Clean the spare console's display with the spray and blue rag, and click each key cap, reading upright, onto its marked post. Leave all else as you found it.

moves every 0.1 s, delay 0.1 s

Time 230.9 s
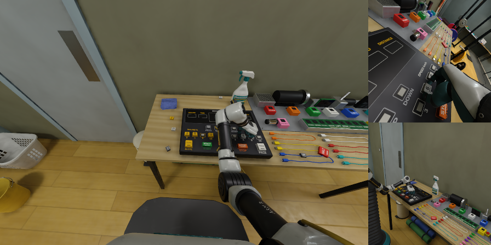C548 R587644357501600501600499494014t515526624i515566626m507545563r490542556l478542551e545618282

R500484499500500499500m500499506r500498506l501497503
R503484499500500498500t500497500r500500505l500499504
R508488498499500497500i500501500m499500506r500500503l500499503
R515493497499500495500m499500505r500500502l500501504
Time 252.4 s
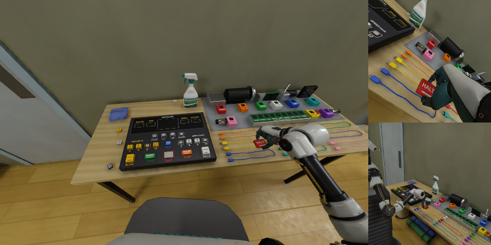C548 R597633338499600500482500598025t515518624i515570625m506545563r490543556l478542551e608603237

B487544531
B486550534
B485554537
B484556539
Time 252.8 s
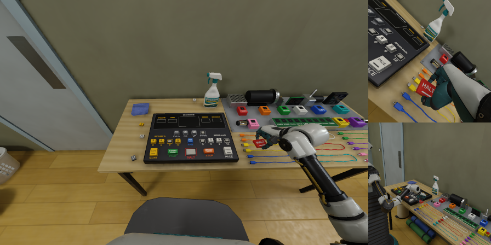C548 R597633338500600500482500598025t515518624i515570625m506545563r490543556l478542551e613603236

B483556540
B483555539
B484554538
B485551535
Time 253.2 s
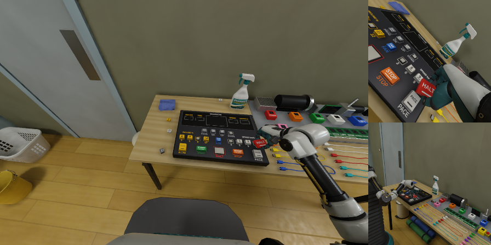C548 R598633338500600500482500598025t515518624i515570625m506545563r490543556l478542551e614603235

B487545531
B489539527
B492530521
B494521515
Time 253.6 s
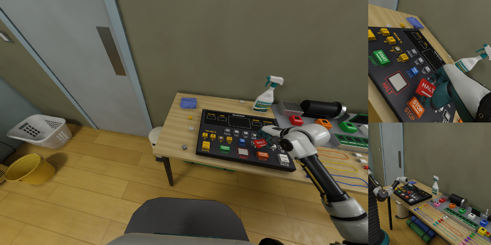C548 R599633338500600500482500598025t515518624i515570625m506545563r490543556l478542551e612602237

B497512509
hold
hold
hold
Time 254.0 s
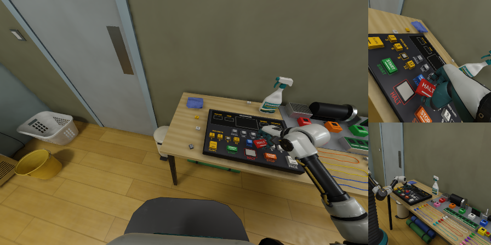C548 R599633338500600500482500598025t515518624i515570625m506545563r490543556l478542551e611602237

hold
hold
hold
hold
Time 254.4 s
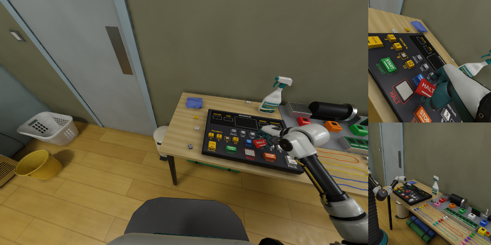C548 R598633338500600500482500598025t515518624i515570625m506545563r490543556l478542551e610603237

hold
hold
R494501497500506500500
R487504493500513500500
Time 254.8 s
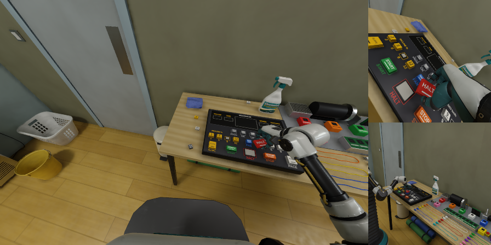C548 R597633338500600500485500599025t515518624i515570625m506545563r490543556l478542551e609604236

R480507489500520500500
R478509487499524500500
R480508488499522500500
R484506491500517499500
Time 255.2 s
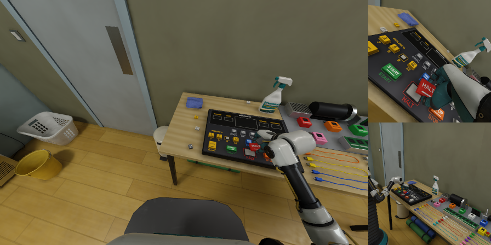C548 R591636334499600500510500599025t515518624i515570625m506545563r490543556l478542551e598615235

R491504495500510499500
R495502498499505500500
hold
hold
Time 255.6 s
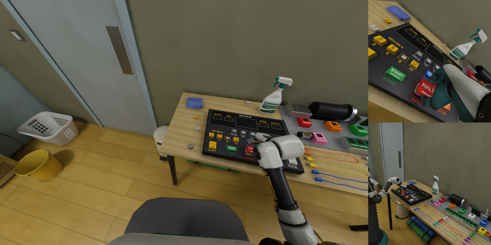C548 R588638332499600500523500597025t515518624i515570625m506545563r490543556l478542551e585624236

R499499500500500499500
hold
hold
hold
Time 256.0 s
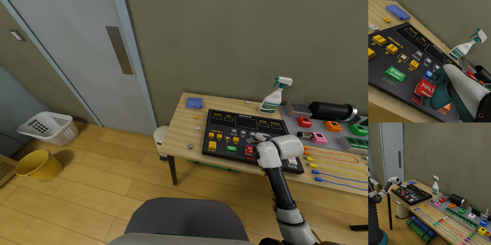C548 R588638332500600500523500597025t515518624i515570625m506545563r490543556l478542551e584624236

R497506501
R496513501499499499500
R497514500
R498509500
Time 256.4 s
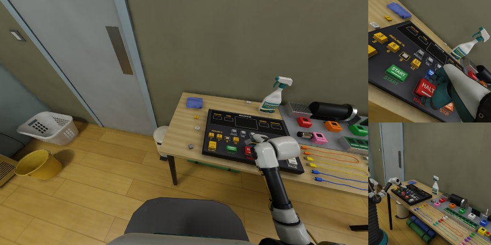C548 R587642332501600499522501597025t515518624i515570625m506545563r490543556l478542551e580626236

R499505500
R499503500
R499501500
hold
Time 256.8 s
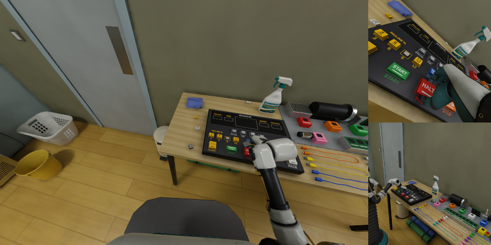C548 R588644332501600499522501597025t515518624i515570625m506545563r490543556l478542551e579626235

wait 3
Rt501506499i501494499
R499498500t501500500i500499500
Rt500498500i500502500
R499496500t500496500i500504500
R499490500t500492500i500510500m500499503r500499502l500499501
R499484501501500500500t500495500i500509500m500499507r500496504l501497503
R501485506502500500500t500499500m500498507r500499505l500499504
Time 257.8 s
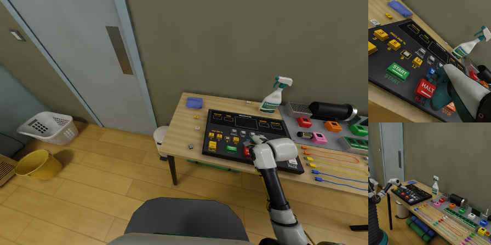C548 R588643332501600499522501597032t515513624i515576625m506545564r490543556l478542551e580626235

R503489511504500499500m500500506r500499503l500499503
R505493518506500499500m500500504r500501504l500501504
R506496522507500499500m500500503l501499504
R505503516505500500500m500500502r500501503l501499504
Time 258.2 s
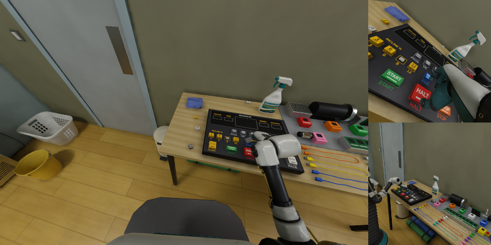C548 R589638336502600504522496597036t515512624i515582625m506544572r490541561l478540556e582625238

R502511507r500500502
R499517501
R498519499r500499501
R499519499r500499501
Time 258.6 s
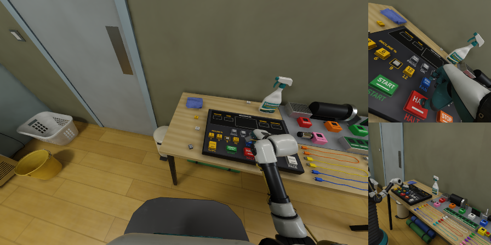C548 R591641341501600509522491597036t514512624i515582625m506544574r490541565l479539559e581626239

hold
hold
R501514500t502504501i500495500
R500508499
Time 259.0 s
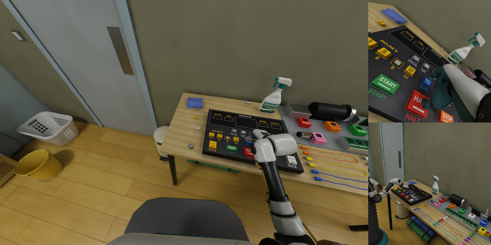C548 R591641342501600507522492597035t514512623i515582625m506544574r490540566l479539560e582626242

R499498499i500495500
R497489501502499499500t501505501i500497500
R487487508502492498500
R474489515501484499500t500503500i500495500
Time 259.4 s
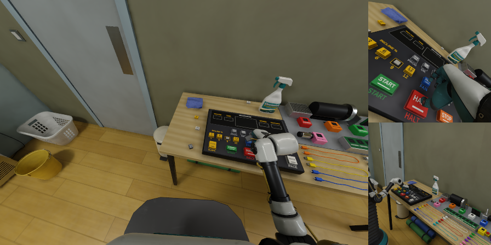C548 R590640340501600507522493597028t515516624i515576625m506544574r490540566l479539560e581625240

R460495523500476499500t500509498i501489498m500500498r500500498l500501498
R451498529499470499500t500501500i500501500m500500501r500500501l501500500
R447498532499466499500t500498500i500504500m500500501r500500501l500500501
R447498532499466499500
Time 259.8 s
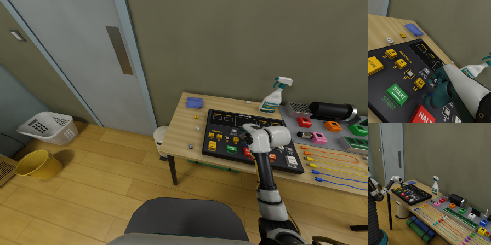C548 R574638350500600507487493599021t515522624i516571625m506544574r490540565l479539559e567628257

R448498532499466499500
R448498532498466499500
R448498531498466499500
R447498531499466499500
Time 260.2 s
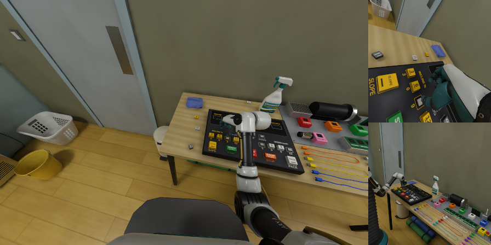C548 R557638361499600504448496585025t515519624i515575625m506544574r490540566l478539560e556624271

R447498531499466499500
R448498531499467499500
R454502527499470499500
R461508522499475499500
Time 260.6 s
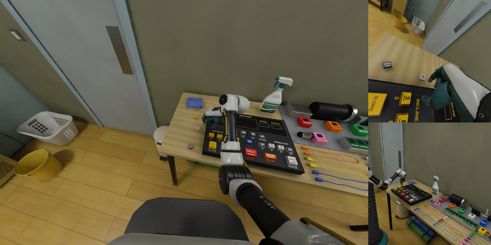C548 R534638375499600501412499548025t515519624i515575625m506544574r490540566l478539560e542608293

R470515516500480499500
R481522509500488500500
R491525503
R498518499
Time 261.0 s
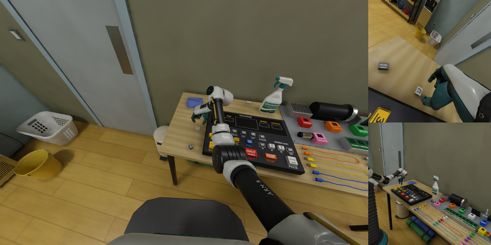C548 R524644381500600500404500527025t515519624i515575625m506544574r490540566l478539560e540599300

R500509499
hold
hold
hold
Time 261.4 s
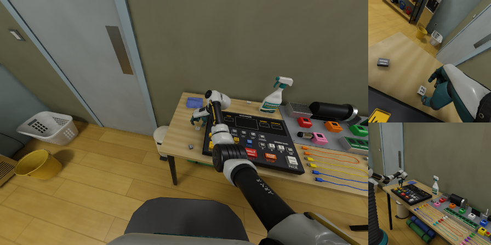C548 R524649381500600500404500526025t515519624i515575625m506544574r490540566l478539560e540599300

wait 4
R499498498
hold
R499498498
hold
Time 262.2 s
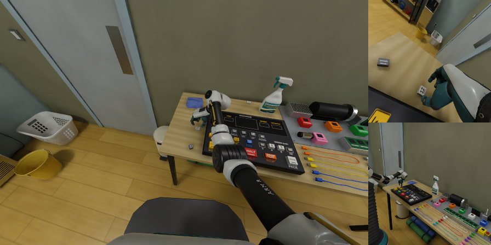C548 R524649381500600500404500526025t515519624i515575625m506544574r490540566l478539560e540599300

hold
R499508498t500505500i500496500
R499517498500500499500
R499520498t500505500
R499514499t500504500i500496500
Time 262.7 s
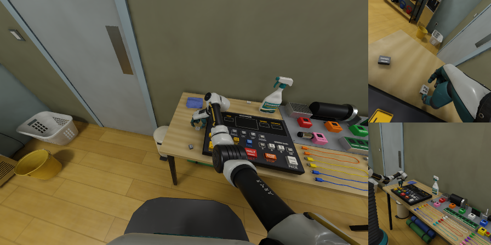C548 R524654381500600499404500526020t515523624i516571625m506544574r490540566l478539560e540599300

R499506499t500503500
Rt500503500i500496500
Rt500504500i500496500
hold
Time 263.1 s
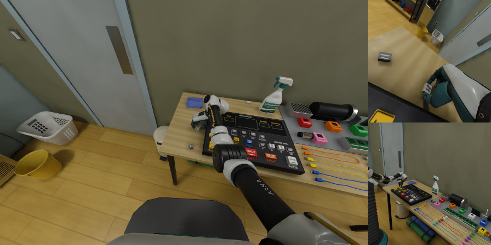C548 R524657381500600500404500526014t515527624i516567625m506544574r490540566l478539560e540599300

Rt500504500i500496500
Rt500503499i500497499l500500499
R499495499t500507498i500493498m500500497r500500498l501500498
R499490499t500510497i501490497r500500497l501500497
R499478499m500500497r500500497
R501467498500501500500t501510497i502489497m500500497r500500497l501500497
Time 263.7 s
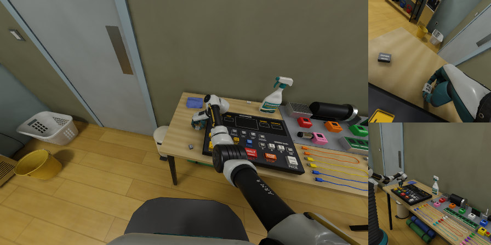C548 R524655381500600500404500527011t515529624i515566625m506544572r490540564l479539558e540599300

R510457495500508500500m500500497r500500497
R522456490500517500500m500500497r500500497l500500498
R535469485500526500500t501510498m500500497r500500497l500500498
R543486482500533500500
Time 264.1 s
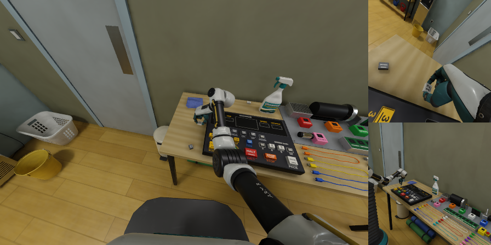C548 R530639379500600500409500541010t515529624i516565625m506544568r490540560l479539555e542607294

R548497480500536500500m500500497r500501497l500501498
R548499480500537500500
R548499480500537500500m500500497l500501498
R548499481500537500500m500501498r499501499
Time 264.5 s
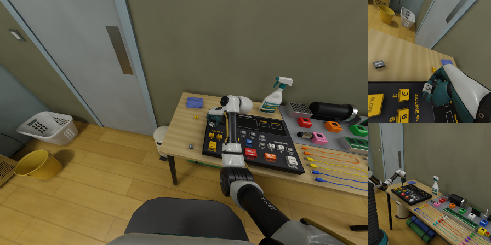C548 R548637371500600500439500579011t515529624i516565625m506544565r491541557l479540552e550619281

R548499481500537500500
R548499481499537500500
R548499480499537500500r500501499l500501499
R548498480500537499500
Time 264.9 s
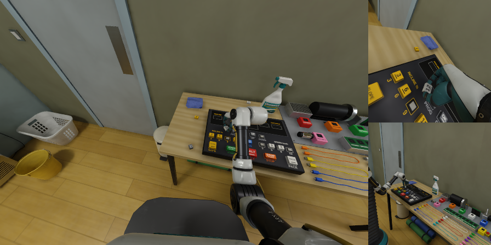C548 R566638365500600500479500598011t515529624i516565625m506545563r490542557l478541551e556623272

R548498480500537499500
R547498481500537500500
R547499481500536500500
R548499481500536499500
